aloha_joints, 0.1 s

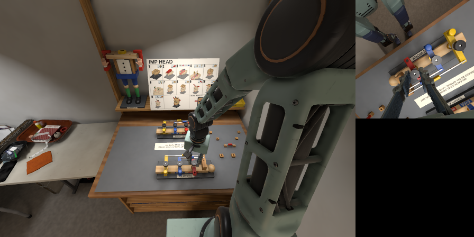R joints 13 17 23 138 -14 28 -139, 343 46 982, -1 -1 -100, 31 95 -1, 26. Torso joints 446. Base. Camera 3 133 1588, 73 -2 -68, -2 -100 0
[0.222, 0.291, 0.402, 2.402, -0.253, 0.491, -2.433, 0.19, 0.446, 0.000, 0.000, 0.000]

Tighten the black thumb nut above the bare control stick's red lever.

[0.197, 0.288, 0.374, 2.401, -0.233, 0.489, -2.330, 0.00, 0.446, 0.000, 0.000, 0.000]
